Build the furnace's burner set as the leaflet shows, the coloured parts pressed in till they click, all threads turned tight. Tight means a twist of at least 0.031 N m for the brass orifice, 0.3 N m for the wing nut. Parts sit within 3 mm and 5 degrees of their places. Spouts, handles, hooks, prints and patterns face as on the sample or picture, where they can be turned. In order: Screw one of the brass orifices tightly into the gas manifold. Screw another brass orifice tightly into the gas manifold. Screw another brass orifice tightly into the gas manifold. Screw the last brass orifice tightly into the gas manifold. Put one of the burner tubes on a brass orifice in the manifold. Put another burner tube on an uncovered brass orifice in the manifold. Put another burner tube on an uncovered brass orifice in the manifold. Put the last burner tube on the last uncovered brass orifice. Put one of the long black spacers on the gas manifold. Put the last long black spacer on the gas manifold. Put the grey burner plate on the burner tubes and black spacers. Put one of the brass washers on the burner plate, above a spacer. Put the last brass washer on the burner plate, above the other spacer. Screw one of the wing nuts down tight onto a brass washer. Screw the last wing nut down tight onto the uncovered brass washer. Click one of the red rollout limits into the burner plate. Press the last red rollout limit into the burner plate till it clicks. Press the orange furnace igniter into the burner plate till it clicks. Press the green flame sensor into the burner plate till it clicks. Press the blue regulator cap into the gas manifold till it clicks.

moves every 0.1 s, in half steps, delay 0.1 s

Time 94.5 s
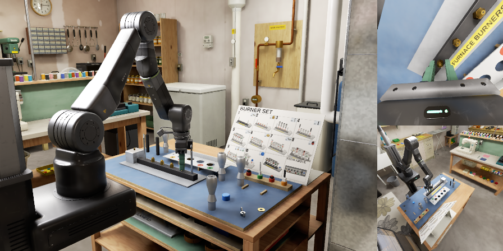C513 R490618560500600500502500600024e457477535

hold
R498500499
hold
R498500499500532500496
R498500499500574500500
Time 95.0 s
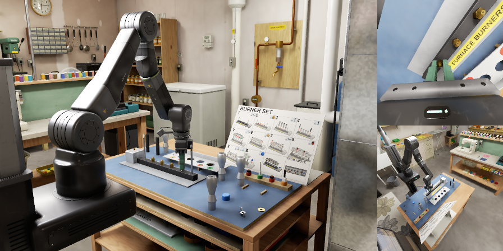C513 R490618560500600500502500600014e457477535

R498500499500598500500
R498500499500604500500
R500500500500606500500
R500500500500604500500
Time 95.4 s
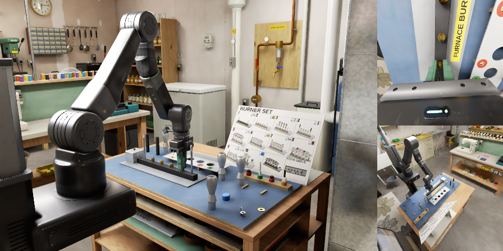C513 R490618560500600500563500578014e457477535

R500500500500574500500
R500500500500532500500
hold
hold
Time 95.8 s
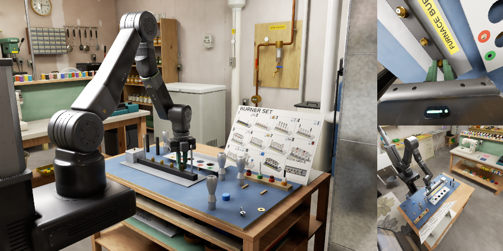C513 R490618560500600500594500534014e457477535

R500500500500498500510
R500500500500498500506
hold
hold
hold
